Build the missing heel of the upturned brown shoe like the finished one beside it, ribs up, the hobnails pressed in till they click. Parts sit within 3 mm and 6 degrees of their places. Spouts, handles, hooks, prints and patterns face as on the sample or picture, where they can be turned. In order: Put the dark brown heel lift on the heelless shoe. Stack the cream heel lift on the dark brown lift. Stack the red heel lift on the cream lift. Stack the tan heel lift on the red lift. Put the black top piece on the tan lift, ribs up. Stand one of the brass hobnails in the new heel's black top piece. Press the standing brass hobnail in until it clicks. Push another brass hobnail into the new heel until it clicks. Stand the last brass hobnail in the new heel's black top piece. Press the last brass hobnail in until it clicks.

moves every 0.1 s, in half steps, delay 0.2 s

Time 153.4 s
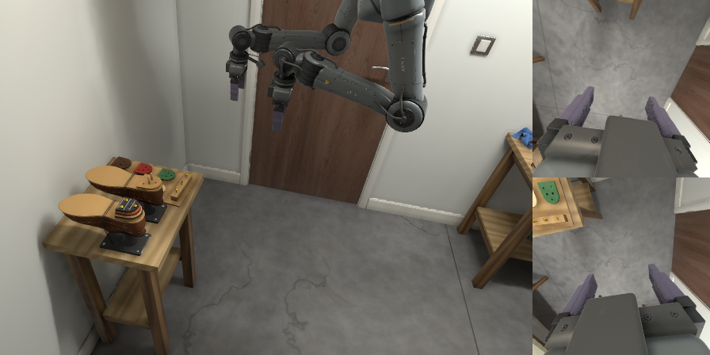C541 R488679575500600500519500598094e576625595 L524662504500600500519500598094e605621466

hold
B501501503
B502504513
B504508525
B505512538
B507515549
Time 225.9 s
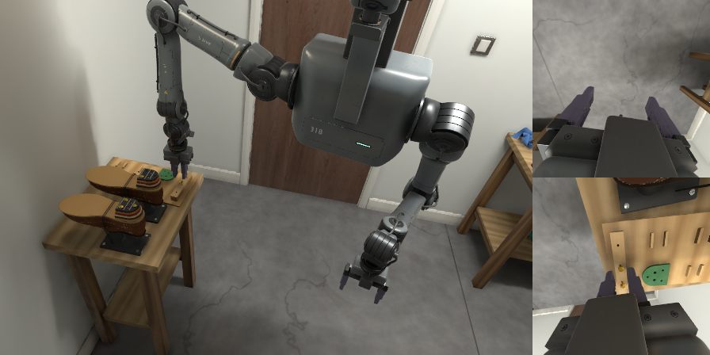C541 R439738514500600500402500518025e438592523 L590740399500600500408500540094e645698470

hold
hold
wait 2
R500508500
R500516500
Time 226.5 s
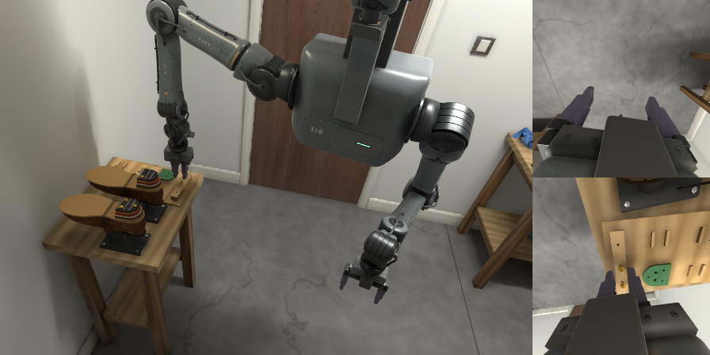C541 R439738514500600500402500518025e437593523 L590740399500600500408500540094e645698470

R500524500
R498528501
R498524501
R500514500500500500475
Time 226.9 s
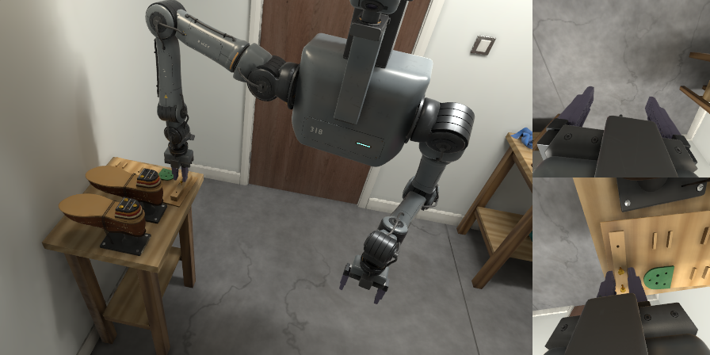C541 R439743514500600500402500518025e436598523 L590740399500600500408500540094e645698470

R500506500
R500504500
hold
hold
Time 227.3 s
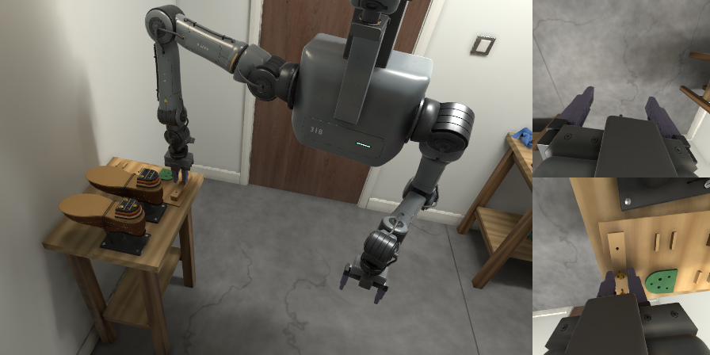C541 R439745514500600500402500518016e436600524 L590740399500600500408500540094e645698470

hold
hold
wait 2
R498490501
R498476501
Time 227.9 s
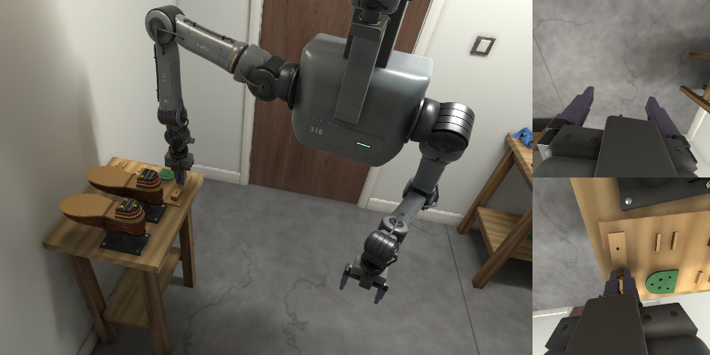C541 R439745514500600500402500518010e436600524 L590740399500600500408500540094e645698470

R499456498
R498440496
R494426487
R488416474
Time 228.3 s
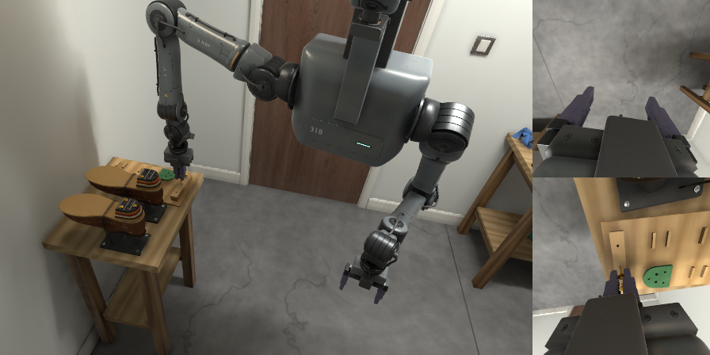C541 R439736514500600500402500518010e438591523 L590740399500600500408500540094e645698470

R484412465
R484412459
R483412457e545426478
R481414458e548430476
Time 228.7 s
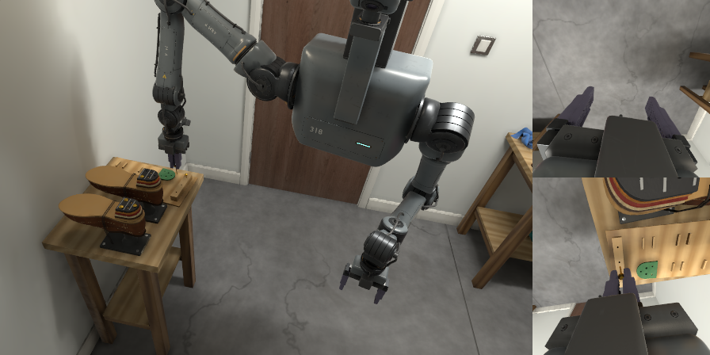C541 R436717507500600500402500518010e446573520 L590740399500600500408500540094e645698470

R479420454
R478430446e539460500
R475452435e515494519
R472478429e488524527
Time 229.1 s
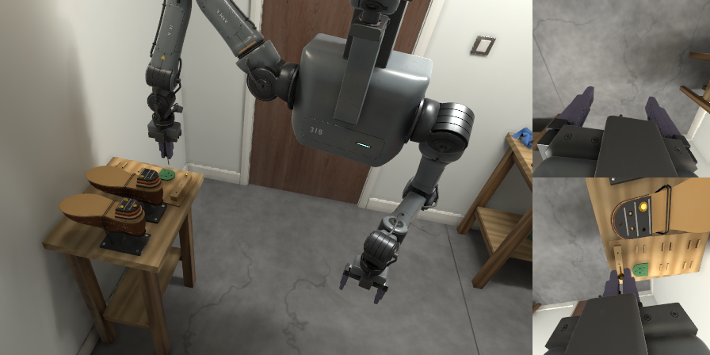C541 R430698495500600500402500518010e456560516 L590740399500600500408500540094e645698469

R476494436e474530510
R481500449
R489502466
R494502481
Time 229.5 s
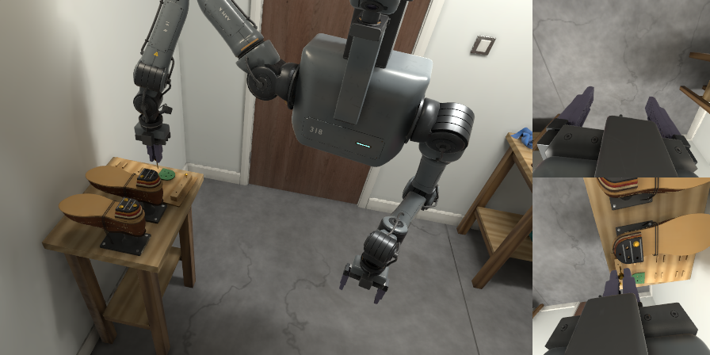C541 R425696482500600500402500518010e453565519 L590740399500600500408500540094e645698469

R496502491
R498502495
hold
hold
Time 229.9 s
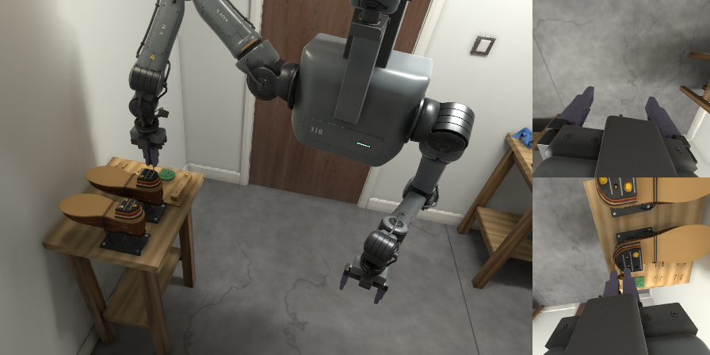C541 R425697480500600500402500518010e451566518 L590740399500600500408500540094e645698470

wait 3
R500502500
R499506503
R499510503
R499510503
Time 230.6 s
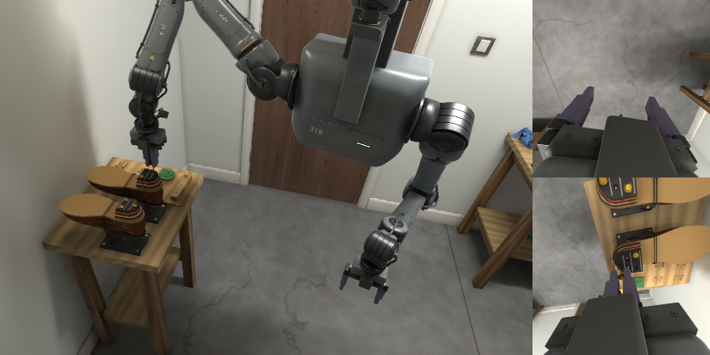C541 R425697481500600500402500518010e451567518 L590740399500600500408500540094e645698470

R500510500
R500510500
R500510500
R500512500
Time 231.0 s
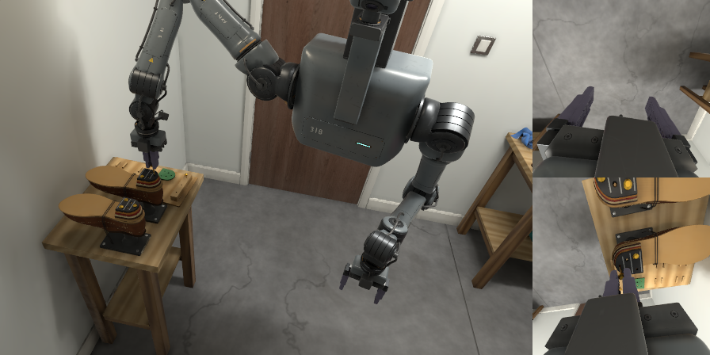C541 R425700481500600500402500518010e449568518 L590740399500600500408500540094e645698470

R500512500
R500510500
R500508500
hold
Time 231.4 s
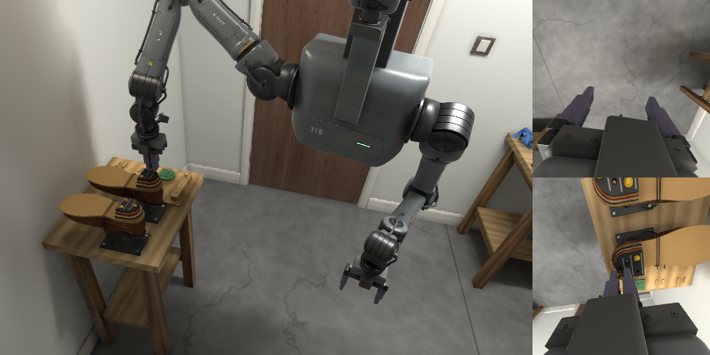C541 R425702481500600500402500518010e448570517 L590740399500600500408500540094e645698470

hold
hold
R500508500
R500518500500500500510
R500516500500500500509
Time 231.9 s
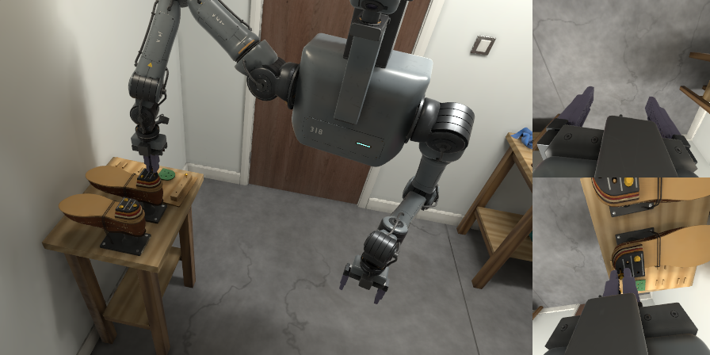C541 R425703481500600500402500518010e447571517 L590740399500600500408500540094e645698470

R500514500
hold
hold
R502490499
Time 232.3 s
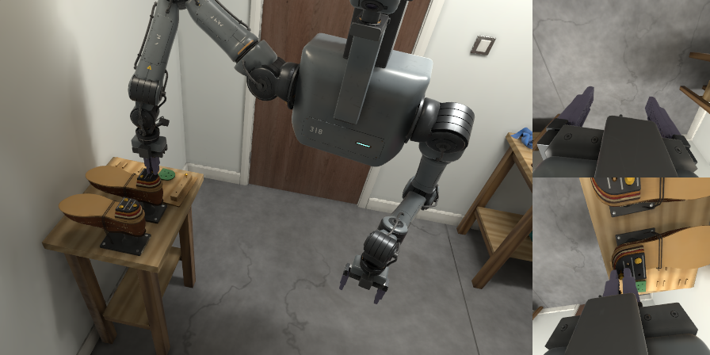C541 R425705481500600500402500518017e446573517 L590740399500600500408500540094e645698470

R504480498500502500480
R502484499
hold
hold
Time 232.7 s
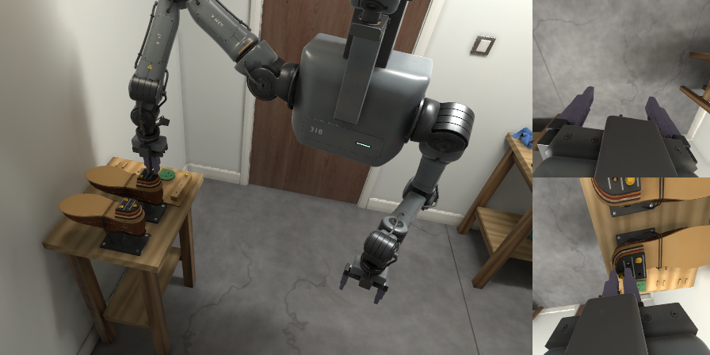C541 R425703481500600500402500518000e447571518 L590740399500600500408500540094e645698470

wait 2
R500502500
R500508500
R500514500
R500516500
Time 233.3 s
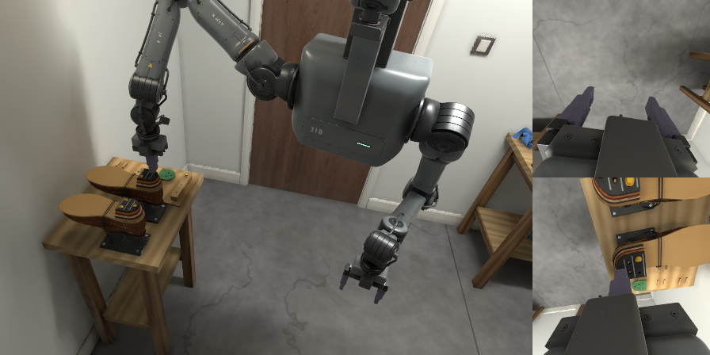C541 R425704481500600500402500518000e447571518 L590740399500600500408500540094e645698470

R502522499
R503528501
R503532503
R501530502
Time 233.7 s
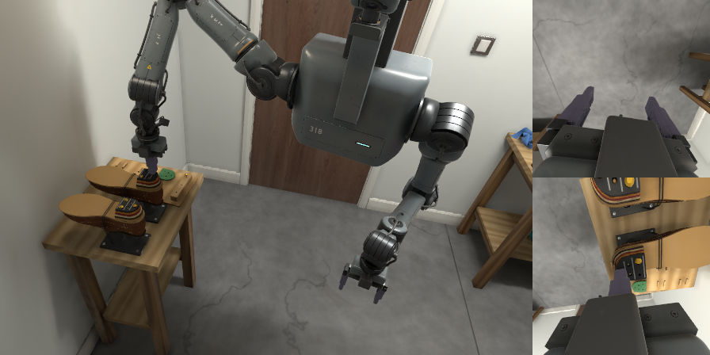C541 R425705480500600500402500518000e445573517 L590740399500600500408500540094e645698470

R501526502
R501520502
hold
hold
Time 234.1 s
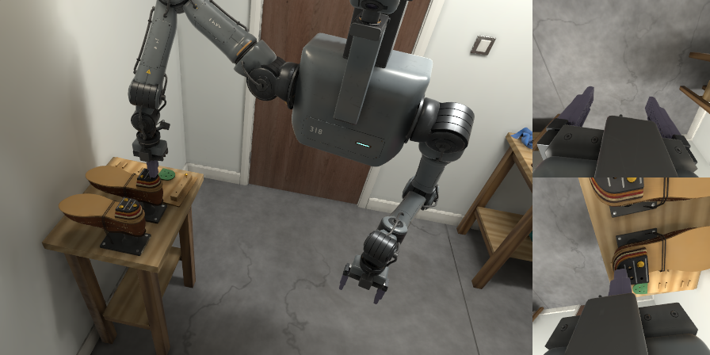C541 R425708480500600500402500518000e444575517 L590740399500600500408500540094e645698470

R501510502
R501502502501500502500
R501494506e506488495
R504488514500500500525
R511494534
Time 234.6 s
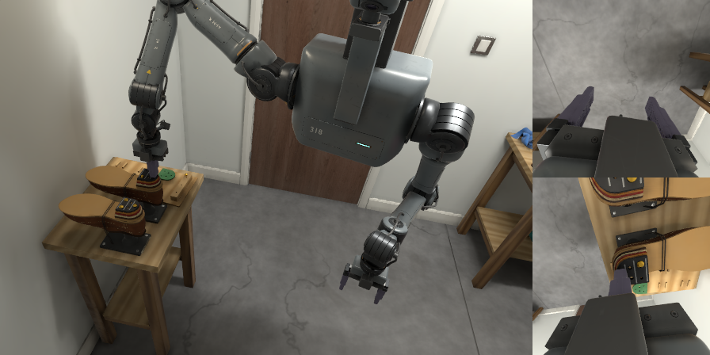C541 R425707481500600500402500518000e445574517 L590740399500600500408500540094e645698470

R521508556
R529522575
R533532582
R532544580
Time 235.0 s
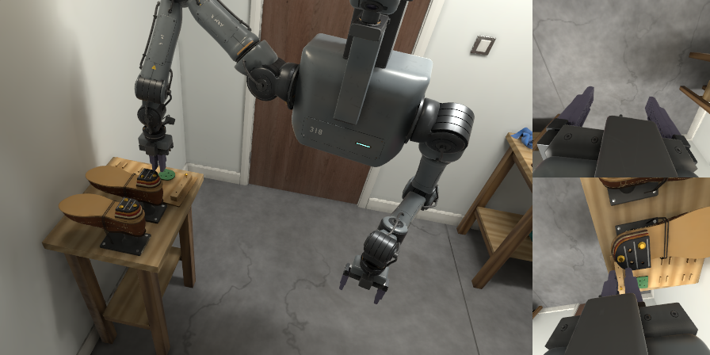C541 R430709494500600500402500518025e448571520 L590740399500600500408500540094e645698470

R527554575
R524562568
R523564564
R522566563
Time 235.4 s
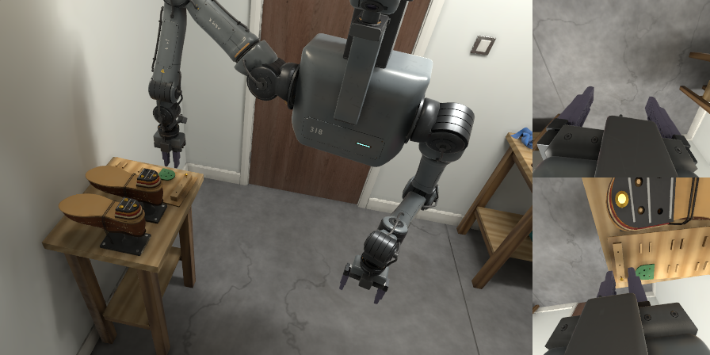C541 R436720508500600500402500518025e446577524 L590740399500600500408500540094e645698470

R521564561
R517554552
R512540541
R509526525
